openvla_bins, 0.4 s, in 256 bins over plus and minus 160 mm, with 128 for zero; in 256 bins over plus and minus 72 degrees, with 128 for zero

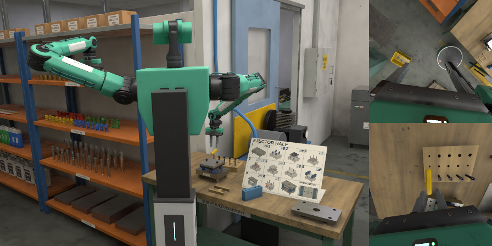R 197 150 2115, -1 98 20, 94 8 -32, 27. L -520 -237 1777, 4 98 21, 99 -2 -11, 110. Base. Camera 773, -4 -98 -22

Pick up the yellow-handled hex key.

128 137 140 129 142 127 62 128 128 128 128 128 128 255 128 128 128
